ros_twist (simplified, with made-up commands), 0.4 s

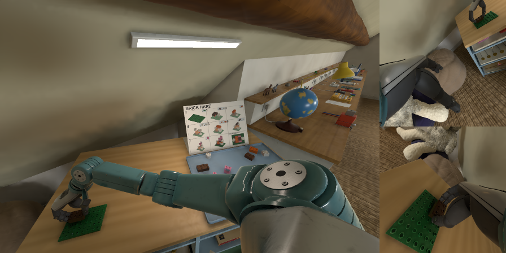R 659 -48 33, 0 -1 -100, 66 76 0, 41, tips 16 19 124, 24 75 125, 7 75 125. L 431 419 193, 0 0 -100, -96 29 0, 96, tips 15 12 123, 21 -106 124, 4 -106 125. Base. Head -55 30. Camera 162 -74 567, 49 -71 -51, -82 -57 0

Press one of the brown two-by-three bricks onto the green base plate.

right_twist: {linear: {x: 0.001, y: -0.001, z: -0.014}, angular: {x: 0.00, y: 0.00, z: 0.00}}
right_gripper: {position: 0.026}
right_thumb: {thumb_x: 0.000, thumb_y: 0.000, thumb_z: 0.000}
right_index: {index_x: 0.000, index_y: 0.000, index_z: 0.000}
right_middle: {middle_x: 0.000, middle_y: 0.000, middle_z: 0.000}
left_twist: {linear: {x: 0.000, y: 0.000, z: 0.000}, angular: {x: 0.00, y: 0.00, z: 0.00}}
left_gripper: {position: 0.096}
left_thumb: {thumb_x: 0.000, thumb_y: 0.000, thumb_z: 0.000}
left_index: {index_x: 0.000, index_y: 0.000, index_z: 0.000}
left_middle: {middle_x: 0.000, middle_y: 0.000, middle_z: 0.000}
cmd_vel: {linear: {x: 0.000, y: 0.000}, angular: {z: 0.000}}
head: {pan: 0.00, tilt: 0.00}
